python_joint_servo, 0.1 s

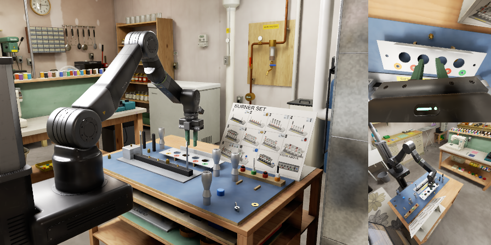R joints -15 62 60 0 58 2, 691 100 93, -1 0 -100, 22 -98 0, 28. Torso joints 479. Base. Camera -365 -853 524, 71 67 -22, 68 -73 -2
arm.servo_j([-0.259, 1.089, 1.049, -0.001, 1.010, 0.037])
arm.gripper.move(0.028)
torso.move(0.479)
base.move(0.000, 0.000, 0.000)

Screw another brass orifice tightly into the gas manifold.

arm.servo_j([-0.247, 1.175, 0.885, -0.002, 1.085, 0.154])
